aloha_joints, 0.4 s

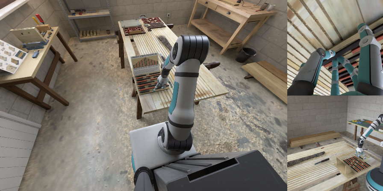R joints 18 34 108 0 38 -20, 548 -161 799, 0 0 -100, 100 3 0, 11, tips 0 -13 146, 90 -29 145, 7 12 146, -8 12 145, -95 -31 143. Torso joints 604. Base. Head -15 56. Camera 11 168 1538, 54 -14 -83, -26 -97 0
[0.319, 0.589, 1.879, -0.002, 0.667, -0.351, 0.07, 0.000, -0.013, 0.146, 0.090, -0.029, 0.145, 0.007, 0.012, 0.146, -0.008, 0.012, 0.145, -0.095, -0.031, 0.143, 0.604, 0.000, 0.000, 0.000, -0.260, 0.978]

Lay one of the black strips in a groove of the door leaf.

[0.379, 0.553, 1.928, -0.011, 0.646, -0.673, 0.00, 0.000, -0.005, 0.141, 0.089, -0.029, 0.145, 0.005, 0.005, 0.142, -0.006, 0.006, 0.142, -0.089, -0.029, 0.145, 0.604, 0.000, 0.000, 0.000, -0.257, 0.978]
